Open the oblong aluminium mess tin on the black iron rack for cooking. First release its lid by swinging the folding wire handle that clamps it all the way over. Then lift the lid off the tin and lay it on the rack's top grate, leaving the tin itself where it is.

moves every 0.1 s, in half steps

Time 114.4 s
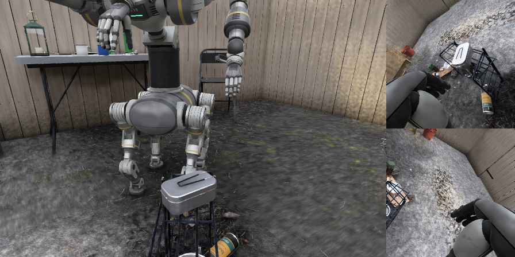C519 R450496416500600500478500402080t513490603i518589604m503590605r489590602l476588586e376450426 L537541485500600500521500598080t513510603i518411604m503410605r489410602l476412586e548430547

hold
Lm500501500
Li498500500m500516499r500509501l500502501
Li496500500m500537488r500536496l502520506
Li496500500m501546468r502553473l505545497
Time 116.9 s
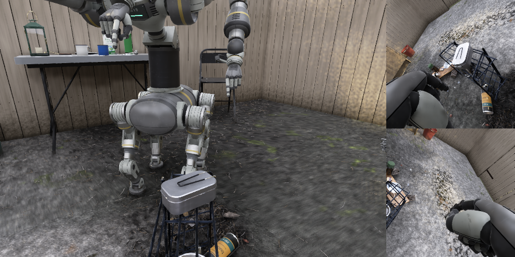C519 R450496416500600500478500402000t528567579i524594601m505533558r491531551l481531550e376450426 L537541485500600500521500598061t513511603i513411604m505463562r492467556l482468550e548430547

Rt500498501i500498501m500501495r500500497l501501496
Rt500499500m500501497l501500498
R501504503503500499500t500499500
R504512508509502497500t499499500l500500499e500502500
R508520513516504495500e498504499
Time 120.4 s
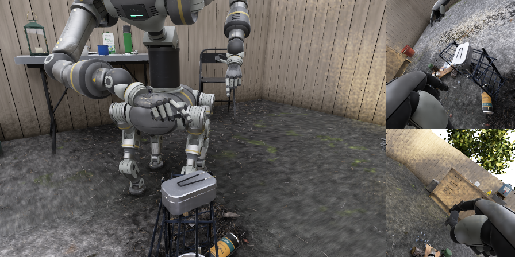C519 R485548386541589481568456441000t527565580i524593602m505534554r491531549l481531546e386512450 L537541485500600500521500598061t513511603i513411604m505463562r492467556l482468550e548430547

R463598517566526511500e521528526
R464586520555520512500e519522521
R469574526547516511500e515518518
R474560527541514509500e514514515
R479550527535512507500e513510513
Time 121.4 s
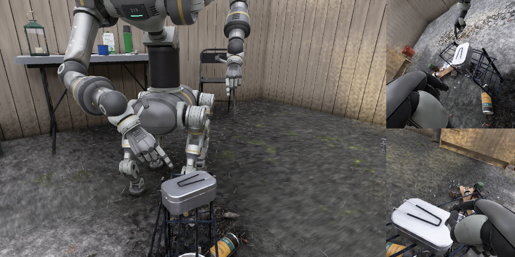C519 R474574397531590530555508417000t527565580i524593602m505534554r491531549l481531546e392519458 L537541485500600500521500598061t513511603i513411604m505463562r492467556l482468550e548430547

hold
R500500500 L488506477499496504500t500499500
L476512452498490506500t500496501i500503501
L467516428497484510500t500493501i500507501
L460520416498480512500t500492498i500510497
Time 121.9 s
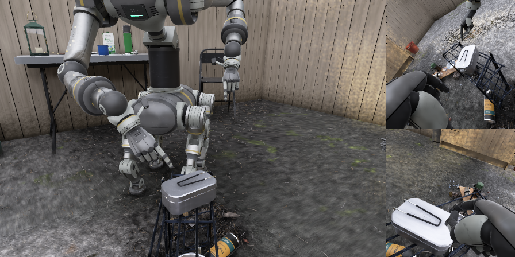C519 R474574397531590530555508417000t527565580i524593602m505534554r491531549l481531546e392519458 L531544474495600499513502599052t513505604i513417605m505463562r492467556l482468550e547442551

L458522411498480512500t500490493i500510492
L458522411498480512500t500490489i500509489e473648506
L456520410498480512500t500490489i500509490e470650488
L456522408498480512500t500490493i500509494e468650471
L456522408498480512500t500496499i500502500r500500499e459646459
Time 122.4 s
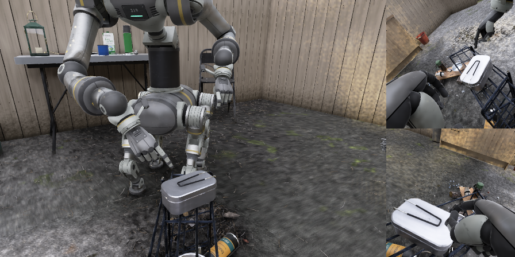C519 R474574397531590530555508417000t527565580i524593602m505534554r491531549l481531546e392520458 L519550449484599495493504600028t513489592i513434592m505463562r492467556l482468550e539482550

L458522409498478512500t500489498i501510497m500500498r500500498l500499498e455636445
L458522411496478511500t500501499i501502499m500501500r500499500l500499500
L456524410496480511500t500500498i500501499r500500501l500500501
L454522409498480512500t500501500r500500501e466592417
L456520410498480512500t500499500e475576414
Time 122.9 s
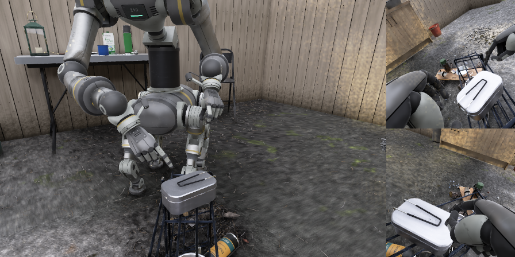C519 R474574397531590530555508417000t527565580i524593602m505534554r491531549l481531546e392519458 L507556424474596489473504596023t513486591i513436591m505464562r492466556l482467550e527514532

L458522409498480512500e476566412
L456522410498480512500e478556411
L458522411496480511500e480546412
L457524412496480511500e480538412
L457528412498480512500e467536414
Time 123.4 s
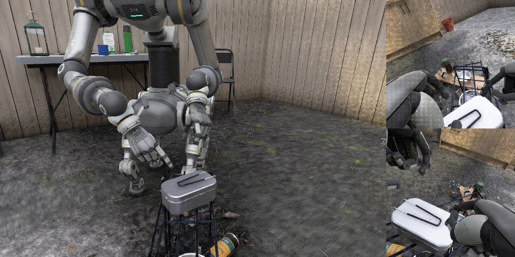C519 R474574397531590530555508417000t527565580i524593602m505534554r491531549l481531546e392519458 L494562400466592481455502590022t513485591i513436591m505464562r492466556l482467550e521528508

L461532418499482510500e469528421
L472542445498486508500e479516447
L486550472e496504473
L494544492499498502500e501500490
L501530498
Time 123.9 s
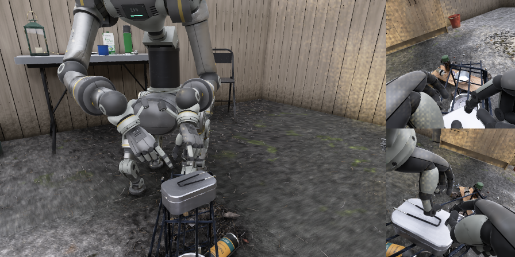C519 R474574397531590530555508417000t527565580i524593602m505534554r491531549l481531546e392519458 L489573389464590478448500586022t513485591i513436591m505464562r492466556l482467550e517532495

L502516501
hold
hold
hold
R501526503 L499508502
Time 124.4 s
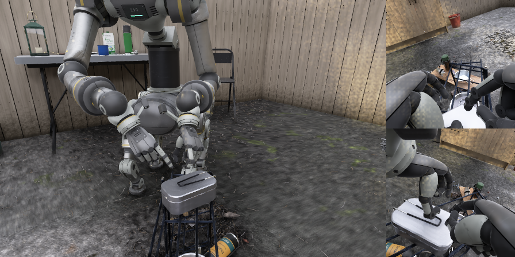C519 R474574397531590529555508417000t527565580i524593602m505534554r491531549l481531546e392519458 L489575389464590478448500585022t513485591i513436591m505464562r492466556l482467550e517532495

R501552503 L501520503
R503566505500498500500 L501530503500498500500
R503566505 L503534503e505500497
R498554506 L503536503501498498500e517496493
R492538506 L503538503e511498493
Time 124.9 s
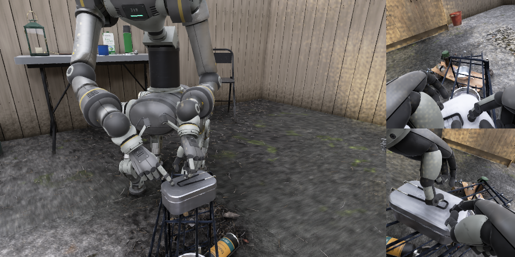C519 R474590398531590530556507418000t527565580i525593602m505534554r491531549l481531546e398521459 L490583390464591477447500585022t513485591i513436591m505464562r492466556l482467550e517532495

R489528507 L501530503500498500500
R488536511 L503526505
R487540513 L502520501
R487542515504498506500i493495502 L500514500
R490536511i490489505
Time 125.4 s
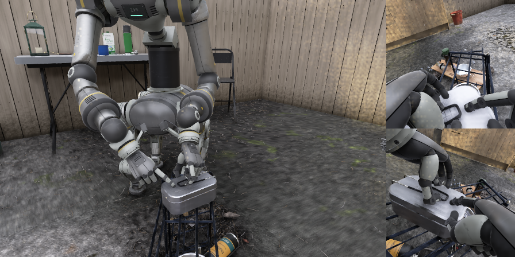C519 R472593399535590526557502418000t527565580i535604594m505534554r491531549l481531546e398522461 L490588391464591477446500584022t513485591i513436591m505464562r492466556l482467550e516532495

Ri487486508
Ri486484509 L501502498
Ri485482510
Ri484481510
Ri483478510 L501502498
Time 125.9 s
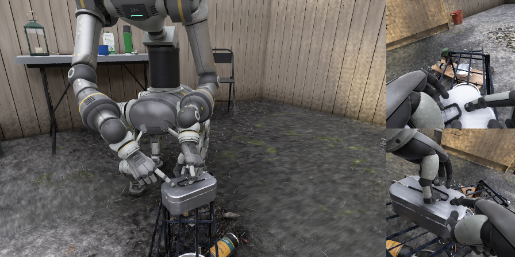C519 R472593399535590525557501418000t527565580i534604595m505534554r491531549l481531546e398523462 L490589391464591477446500584022t513485591i513436591m505464562r492466556l482467550e516532495

Ri483476510
Ri482474510
Ri482473510 L501504498
Ri482472509 L501504496
Ri483471509
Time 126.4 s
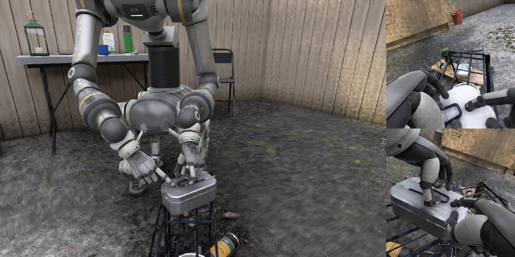C519 R473593399536590525557500418000t527565580i530602597m505534554r491531549l481531546e398523462 L490589391464591477446500584022t513485591i513436591m505464562r492466556l482467550e516532495

R489532509i484470509
Ri484470509
Ri484469509
R486536510i484467508 L501508498
R486540512i483467508 L501516498
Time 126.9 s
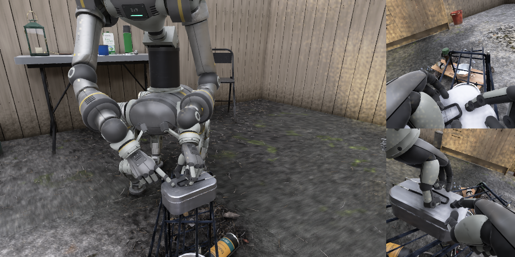C519 R473593399536590525557500418000t527565580i530600598m505534554r491531549l481531546e398522461 L490589391465591477446500584022t513485591i513436591m505464562r492466556l482467550e516533495

R483544513i483466508 L501518498
R481548515i483464508 L501514498
R481548515 L501510498
Ri482464508
R482546515
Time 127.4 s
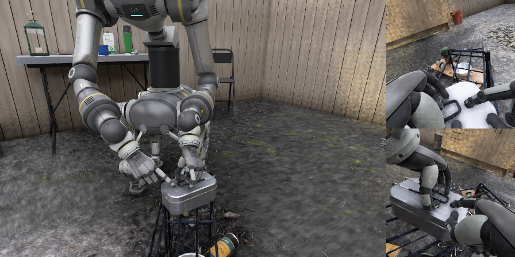C519 R473593399537590524557498418000t527565580i530601597m505534554r491531549l481531546e398523462 L491591391464591477446500584022t513485590i513436591m505464562r492466556l482467550e515533494

Ri481464508
hold
hold
L499508496t500497500i500503500
L499510496t501496500i501505500
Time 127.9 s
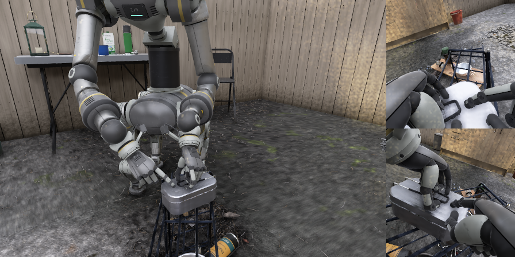C519 R473593399537590523557498418000t527565580i530601597m505534554r491531549l481531546e398523462 L491591391464591477446500584021t514484590i514438591m505464562r492466556l482467550e515533494

Ri481463508 L499512497
Lt500497500i501505500
Li500504501
Lt499497501i500504501
Lt499496501i499500501
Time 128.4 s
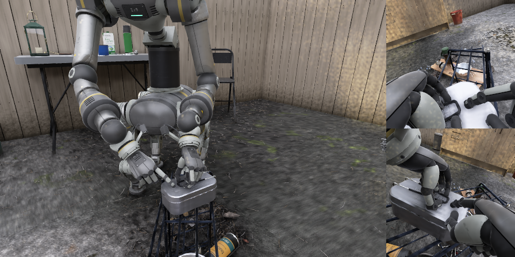C519 R473593399537590523557498418000t527565580i530601597m505534554r491531549l481531546e398523462 L490592390464591477446500584014t515481590i515444591m505464562r492466556l482467550e515533494

L500510500t500496500
Lt500496500i500499500
Lt500496500
L501508498t499497499i500504499
L501506498t500488496i502513495m500500498r500500498l500500498
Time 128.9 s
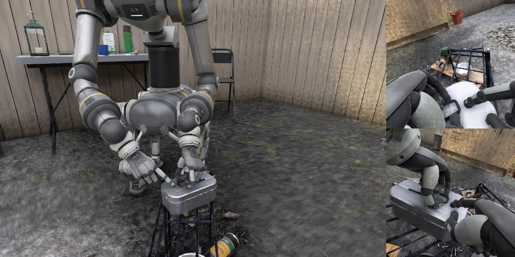C519 R473593399537590523557498418000t527565580i530601597m505534554r491531549l481531546e398523462 L490592391464591477446500584010t515477590i514444591m505464562r492466556l482467550e515533494

Lt501480491i504520489m501500497l501500498
Lt502478488i505521487r500500497
Lt503476487i505522486m500500497l501499498
Lr500500498
Lm500500497r500500498l500500498
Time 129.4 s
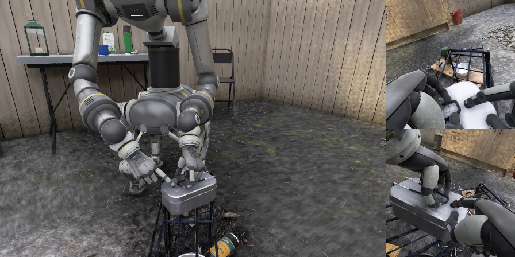C519 R473593399537590523557498418000t527565580i530601597m505534554r491531549l481531546e398523462 L490591391464591477446500584009t515476591i515445591m505464557r492466552l482466547e515533494

Lt502477486r500500498l500500498
L501506498
L501504498m500500498r500500498l500500498
L503500499
L503496499t502479487i504521487m500499498r500499498l500499498
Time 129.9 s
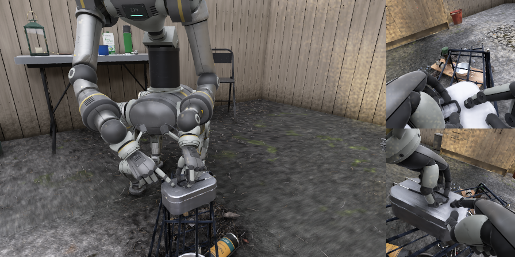C519 R473593399537590523557498418000t527565580i531601597m505534554r491531549l481531546e398523462 L490591391464591477446500584008t515476591i514445592m505464554r492467549l482467544e515533494

L504490499t502483490i504518490r500499498
L506484502t502480488i504520487m500499499
L508480502t502478486i505522485m500499499r500499499l500499499
L511478504t502477485i505523484
L513476506t502479486i505521485
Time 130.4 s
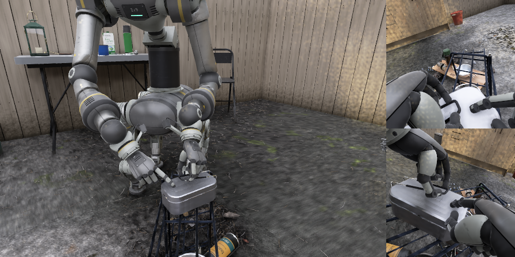C519 R473593399537590524557498418000t527565580i531601597m505534554r491531549l481531546e398523462 L492586392464591477446500584009t515476591i515445592m505462553r492465547l482465542e518532496

L518472510t502482490i504518489r499499499
L525468514t501483490i503517489
L532466519e540484519
L539466523t501481488i503519487r500499500e545478523
L544466527t499484491i500517490l500500501e547474530
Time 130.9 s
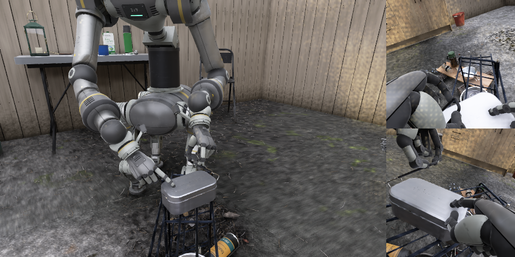C519 R473593399537590524557498418000t527565580i531601597m505534554r491531549l481531546e398523462 L500576397464590477446500584009t517476591i517445592m505462553r491464547l482465542e526528501

Ri480464508 L551472531t498487493i499514492m500500501r500500501
L557482533t498490495i499511494m500501502r500501502l501501502
L556492535m500501503r500501502
L551502531t501489496i503513494l501501502
L543508524
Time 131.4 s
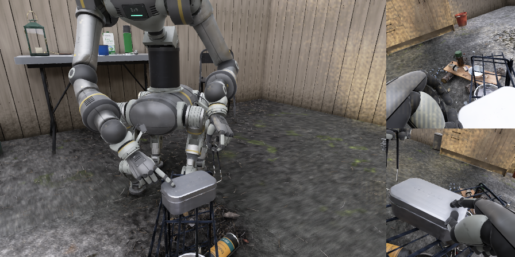C519 R473593399537590524557498418000t527565580i531601597m505534554r491531549l481531546e398523462 L514571406464591477446500584000t515469587i517454588m505463556r491465549l482466545e538520510

L530508516t501490496i502509496
L520506511t500493498i500505499
L510506503t500493497i500506498
Lt499506503i498497504m500500507r500501506l500501505
Lt499503503i499500504
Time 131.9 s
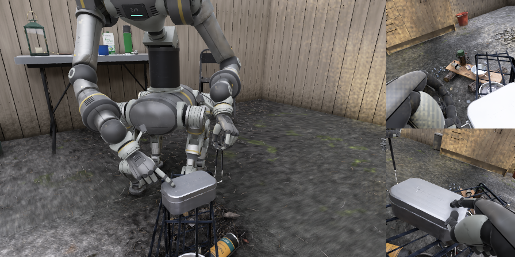C519 R473593399537590523557498418000t527565580i531601597m505534554r491531549l481531546e398523462 L518572408464591477446500584000t515468589i516456590m506464559r491466553l482467548e541517513

R501504498500500500500 L501504498t499498503i499501503
Lt499496501
Ri488467504 Lt499495500
Ri493473501 Lt500490494i502510493m500500499r500500499l500500499
Ri495474501 Lt502482487i504518486m500500497r500500497l500500498
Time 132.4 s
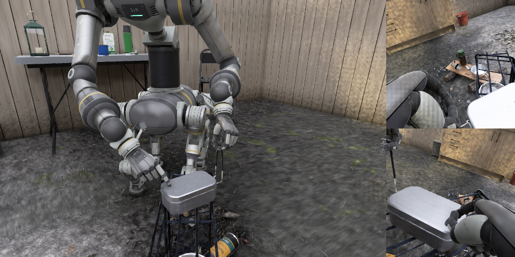C519 R474590397541589520557492418000t527565580i515582604m505534554r491531549l481531546e397523463 L518572408464591477446500584000t515465591i516457591m506463561r491466555l482467550e541517513

Ri496480500 Lt504477481i506521480l501500498
Ri498478500 L506506502i505521481m500500497r500500498l501499498
Ri497489500 L515508507t504478482i505520482r500500498l501499498
Ri498492501 L525516514t503482486i504517486m500500497r500500498
Ri498494501 L535522522t502486491i503513491r500500498l500500498
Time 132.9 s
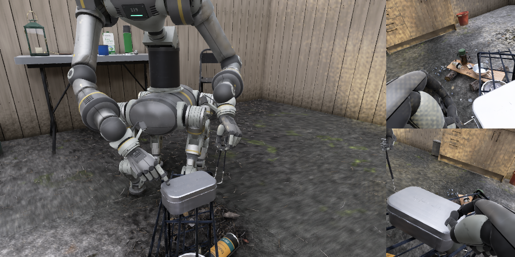C519 R474590397540589520557492418000t527565580i517577605m505534554r491531549l481531546e397523463 L522573410465591477446500584000t515465591i516458591m506463557r492466551l482466546e542515514

Ri498496501 L540530526502500501500t501488492i502511492m500500498r500500498l500500498
Ri498497501 L542538526t501489493i502510493m500500498r500500498
Ri498498501 L541546524t501488492i502511492m500500498r500499498l500500498
Ri498499500 L539552523t502487491i503512491m500500498r500499498
Ri496501500 L532558519t502484489i503514489m500499498l500499499
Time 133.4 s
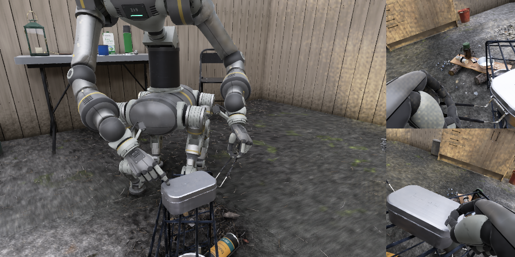C519 R473590398540589520556493418000t527565580i520580605m505534554r491531549l481531546e397523463 L532584417464591477446500584000t515465591i516458591m506463553r492465548l482466544e546511517

Ri497502500 L526562517t503482487i504516487r500499499l500499499
Ri497503500 L519562513t503480485i504518485
Ri497503499 L513562506t504478483i505519483
Ri497502500 L508556502t504478482i505520482
Ri498501500 L502550501t504479483i505519483
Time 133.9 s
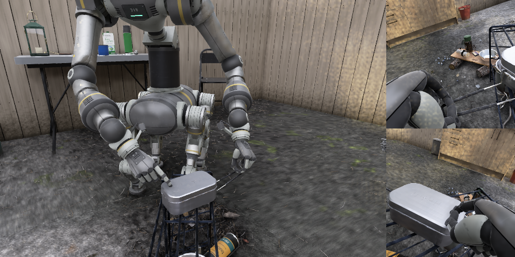C519 R473591398540589520557494418000t527565580i522591603m505534554r491531549l481531546e397523463 L536600420464591477446500584000t515465591i516458591m506462552r492464547l482465543e543515514

L498540499t503484487i504515487m500500498r500499498l500499499
Ri498496501 L496530499t502488491i503511491l500499498
Ri497495501 L498518499t501493494i502507494m500499498
Ri497495501 L500510500t500498497i501502498m500499498r499499498
Lt500500499i501500500m500500501r499500500l500500501
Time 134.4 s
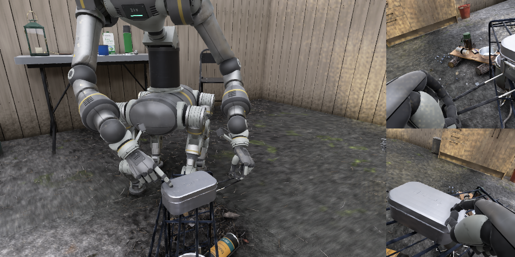C519 R473592398539590521557494418000t527565580i524595601m505534554r491531549l481531546e397523463 L536604419464591477446500584000t515466589i517458590m506461550r491463545l481464541e541518511

Ri497494502 Lt499500499i500499500m500501504r500501502l501501502
Ri497495502 Lt500494496i501505496m500502505r500501504l501502504
R498510506 L502486501t502486490i503513489m500501504
R498502506i497494503 L502460501t504481485i504517484m500500501r500500501l500500501
R499488504 L501432498t503485489i502513489m500500498r500499498l500499498
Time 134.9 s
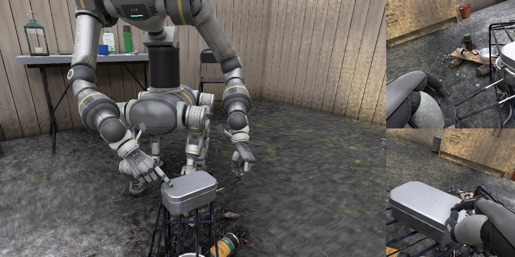C519 R473591399538590522557496418000t527565580i523594601m505534554r491531549l481531546e397523463 L536599420464591478446500584000t514465588i516457590m506462555r491464549l482466544e542516513

R499472502i498492503 L498412499t503490493i503509493
R497448501501498503500i499494502 L490406492501500498500t502495497i502505497m500500498e525466525
R492426504497496501500i502501499 L474414483502500494500t501500500i501500500m500500498r500499498l500499498e512482514
R477448513490492499500i503504499 L449440469506500487500t500502501i500498501m500499499r500500499l500499499e483516494
R463490524480488496500 L428470458507498483500m500500502r500501501l501501501e454550474
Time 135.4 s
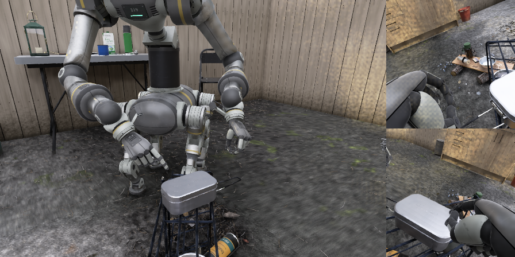C519 R469579401537591519560492421000t527565580i524591603m505534554r491531549l481531546e388523464 L528578415471593480446501584000t515466589i518456590m506462552r492463546l481464541e545511518

R454524531474484496500i501502499 L415492449509498480500t500500499i499500500m500500504r500502503l501501503
R452536531474482496500 L412500446509500480500t502490494i502510493m500501504r500501504l501501503
R458534526476484496500 L412500446509500480500t503481487i503517486m500500502r500500502
R466530521480488498500i500501500e467492512 L414502449509500480500t504481486i505518485m500500499r500499499l500500499
R475522517486490498500 L412502448509500480500t503485490i504514489m500500498
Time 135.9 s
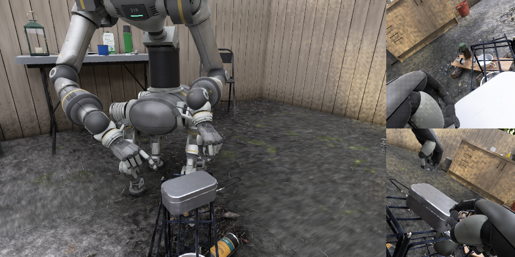C519 R459586407538592504570474433000t527565580i524592602m505534554r491531549l481531546e376524471 L505578401489599487446505584000t514465588i516457590m506463555r492464549l482466544e526528503

R484514512490494499500 L412502448511500480500t502490494i503510493m500500498r500499498e424536423
R492510506 L421504453510498482500t501494496i501506496m500500498r500499498l500499498e449524423
R497504501 L436502463507498485500t500500499i501501499m500500498e472512430
L456502473504500489500t500502501i500499501m500499498l500499499e483506448
L470502482502500492500m500500501r500501501l500501501e488502465
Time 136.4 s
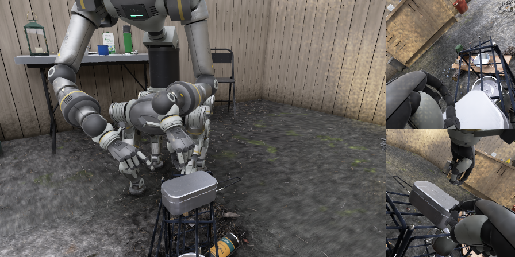C519 R457588408538592502571472436000t527565580i524593602m505534554r491531549l481531546e374523472 L488578391503600494446507584000t514467589i517456591m506462552r492463546l482464542e513534485

L484502491m500500503r500501502l501501503e496500480
Lt501494497i501505496m500501504r500502503l501501503
Lt502486490i503513489
Lt504481485i504517484m499500500r499500500
Lt503486490i502513490m500500498r500499498l500500498
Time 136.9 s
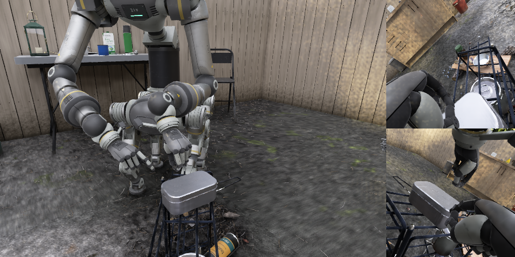C519 R457588408538592502571472435000t527565580i524593602m505534554r491531549l481531546e374523472 L487578390504600494446507584000t513465588i516457589m505463555r491465549l482466545e512534482

Lt503491494i503509494
Lt502496497i502505497m500500498r500499498
L501500503t501501500i501500500m500500498r500499498l500499498
Lt501503501i500498501m500499498l500499499
Lm500499501r500500501l500500501
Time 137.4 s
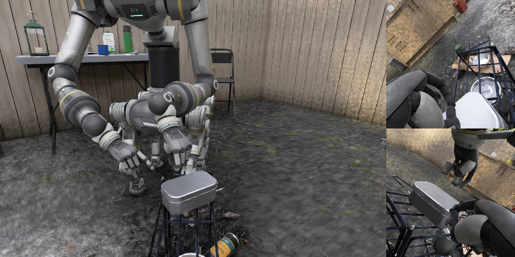C519 R457588408538592502571472435000t527565580i524593602m505534554r491531549l481531546e374523472 L487578390504600494446507584000t514467589i518456590m506462552r492464546l482465542e513534482

Lt501500500i499500500m500500503r500501503l501501503
Lt502489494i502510494m500501504r500501503
Lt501488493i501509493
Lt501495503i501500501m500500504r500501502l500500501
Lt499522516i498472512m498489527r499501515l501502507
